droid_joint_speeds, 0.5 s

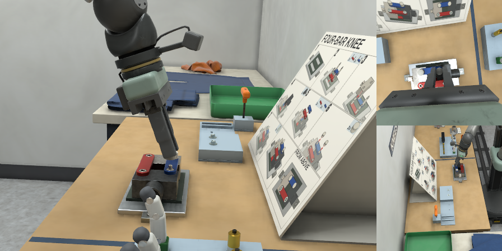R joints 122 19 60 128 -50 33 -113, 170 -424 87, -1 -34 -94, -100 5 0, 17. Torso joints 405. Camera -444 -470 282, 97 3 -25, 4 -100 4

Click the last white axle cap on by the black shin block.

[-0.11, 0.05, -0.11, 0.03, -0.14, -0.05, 0.13, 1.00, 0.000]
